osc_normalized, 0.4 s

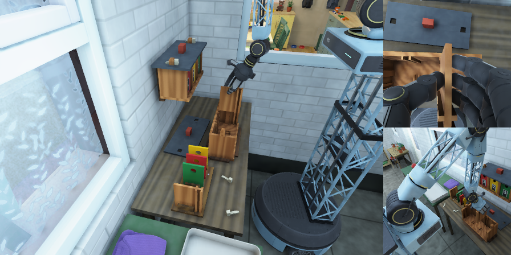R 589 -92 330, 42 -11 -90, -15 -99 5, 3, tips 0 -15 175, 30 12 178, 0 12 178, -30 12 178. Base. Camera 675 1053 923, 9 -79 -61, -99 -12 0

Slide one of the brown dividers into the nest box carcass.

[-0.008, 0.002, -0.098, -0.058, 0.009, -0.014, 1.00, 0.000, 0.000, 0.000, 0.000, 0.000, 0.000, 0.000, 0.000, 0.000, 0.000, 0.000, 0.000, 0.000, 0.000, 0.000]
